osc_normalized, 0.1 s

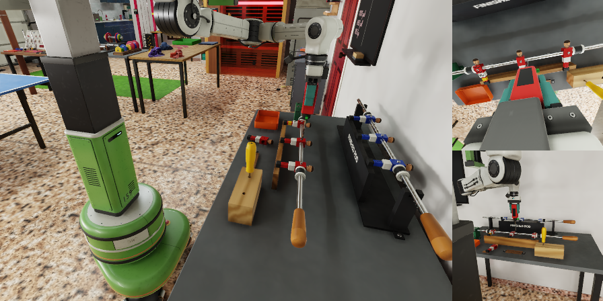R 754 118 1081, 0 0 -100, 0 -100 0, 46. Base. Camera 693 -782 1366, -23 83 -50, 96 26 0

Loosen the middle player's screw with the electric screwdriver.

[0.000, 0.037, -0.004, 0.000, 0.000, 0.000, 0.22, 0.000, 0.000, 0.000]
